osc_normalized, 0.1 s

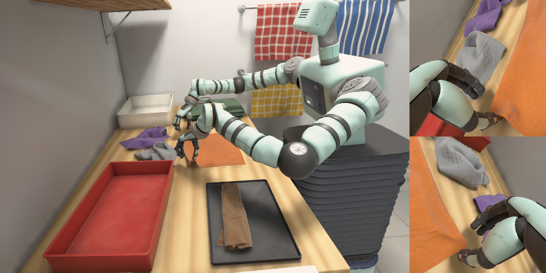R 664 -139 828, 6 0 -100, 83 55 5, 33, tips 13 16 104, 18 62 105, 4 62 105. L 639 120 828, 6 0 -100, -88 47 -5, 32, tips 13 -17 104, 18 -62 106, 3 -61 105. Base. Camera 597 877 1258, -3 -90 -43, -100 5 -5

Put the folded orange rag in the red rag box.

[-0.003, 0.000, 0.072, 0.000, 0.000, 0.000, 0.19, 0.000, 0.000, 0.000, 0.000, 0.000, 0.000, 0.000, 0.000, 0.000, 0.000, 0.001, 0.070, 0.000, 0.000, 0.000, 0.19, 0.000, 0.000, 0.000, 0.000, 0.000, 0.000, 0.000, 0.000, 0.000, 0.000, 0.000, 0.000]
